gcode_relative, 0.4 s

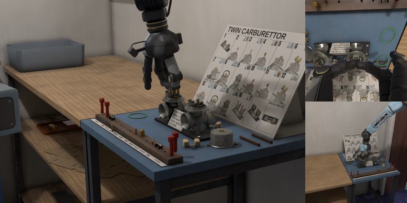R 759 169 908, 18 -5 -98, 26 97 0, 0, tips 0 -13 158, 30 103 172, 0 8 160, -30 103 172. Base. Camera -172 -954 1232, 59 77 -24, 79 -62 -3

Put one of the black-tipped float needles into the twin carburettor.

G91 G1 X-0.1 Y-0.2 Z-0.8 A0.0 B0.0 C0.0 S0.6
